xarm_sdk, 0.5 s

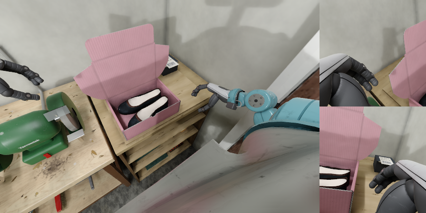R 312 -389 146, 37 42 -83, 90 -37 21, 63, tips 16 8 124, 21 86 125, 5 86 126. L 514 91 326, 2 -49 -87, -95 28 -17, 41, tips 15 -19 124, 21 -75 126, 4 -75 125. Base. Head -34 52. Camera 98 -44 582, 51 -35 -78, -56 -83 0
right.set_servo_cartesian([312.4, -388.7, 146.1, 165.6, -31.3, 75.5])
right.set_gripper_position(560)
right.move_thumb(15.5, 7.5, 124.2)
right.move_index(21.5, 85.6, 125.3)
right.move_middle(4.6, 85.8, 125.5)
left.set_servo_cartesian([514.3, 90.9, 326.3, -168.8, -27.1, -111.5])
left.set_gripper_position(366)
left.move_thumb(14.7, -18.8, 124.4)
left.move_index(21.0, -74.9, 125.6)
left.move_middle(4.2, -75.5, 124.9)
base.move(0.0, 0.0, 0.0)
head.move(-34.4, 51.7)

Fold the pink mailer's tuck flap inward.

right.set_servo_cartesian([313.2, -387.4, 146.3, 165.6, -31.2, 75.5])
right.set_gripper_position(561)
right.move_thumb(15.4, 7.6, 124.3)
right.move_index(21.4, 85.9, 125.2)
right.move_middle(4.6, 85.6, 125.5)
left.set_servo_cartesian([515.0, 92.4, 325.9, -168.7, -27.2, -111.4])
left.set_gripper_position(370)
left.move_thumb(14.8, -18.5, 124.4)
left.move_index(21.0, -75.5, 125.8)
left.move_middle(4.2, -75.6, 124.9)
base.move(-26.1, -14.8, -4.7)
head.move(-34.3, 51.7)
